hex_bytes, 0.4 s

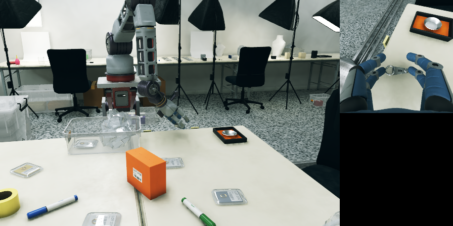R 52 443 1271, 57 73 38, 54 0 -84, 45, tips 18 -30 147, 18 30 147, -18 36 147, -18 -34 147. Camera 512, 0 30 95, 100 0 0

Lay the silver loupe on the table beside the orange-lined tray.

82B8B08217C57FF83FA428008008008008008008007C97F680082C7F2
